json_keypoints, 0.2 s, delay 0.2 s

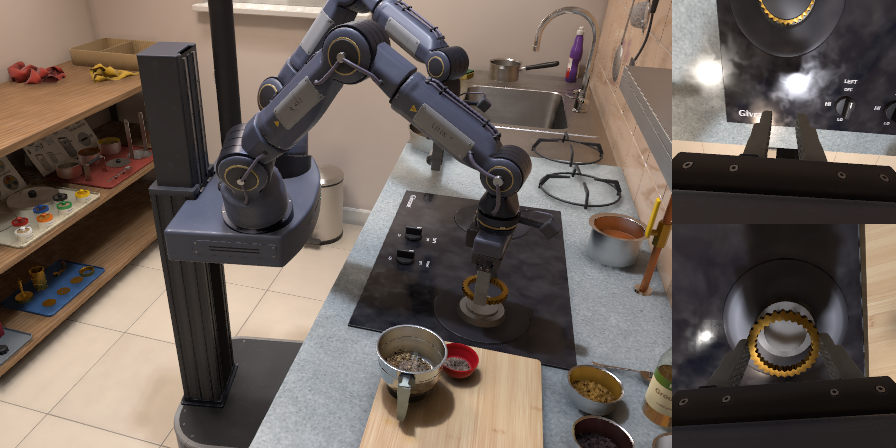R 534 -398 65, 0 0 -100, -36 -93 0, 75. L 460 -28 141, 0 0 -100, -19 -98 0, 26. Base. Camera 345 -1238 652, -8 87 -49, 99 10 1
{"right": {"points": [533.9, -398.0, 185.5, 551.0, -353.4, 65.6, 517.3, -442.0, 65.3]}, "left": {"points": [459.8, -28.4, 261.4, 455.3, -50.8, 141.4, 463.8, -5.7, 141.4]}, "base": [0.0, 0.0, 0.000]}

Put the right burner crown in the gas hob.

{"right": {"points": [533.7, -399.5, 162.4, 548.1, -361.9, 42.5, 519.7, -436.8, 42.3]}, "left": {"points": [460.2, -28.3, 261.2, 455.7, -50.7, 141.2, 464.2, -5.6, 141.2]}}
